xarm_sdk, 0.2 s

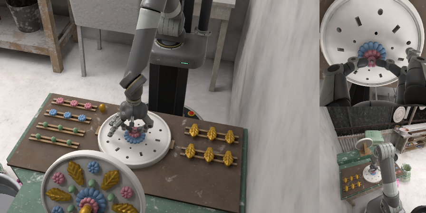R 528 -77 837, 0 0 -100, 8 -100 0, 17, tips 0 -23 158, 30 98 175, 0 17 160, -30 103 174. Camera 1484 138 1959, -70 -8 -70, -16 99 4
arm.set_servo_cartesian([527.6, -76.9, 837.2, -179.9, 0.3, 4.3])
arm.set_gripper_position(96)
arm.move_thumb(0.0, -23.5, 158.3)
arm.move_index(30.3, 98.4, 175.4)
arm.move_middle(0.0, 17.1, 160.5)
arm.move_ring(-30.3, 102.6, 173.7)

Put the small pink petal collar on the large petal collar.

arm.set_servo_cartesian([527.8, -77.1, 837.2, -179.9, 0.3, 4.3])
arm.set_gripper_position(113)
arm.move_thumb(0.0, -25.5, 158.3)
arm.move_index(30.3, 98.3, 175.5)
arm.move_middle(0.0, 19.1, 160.4)
arm.move_ring(-30.3, 101.6, 173.7)
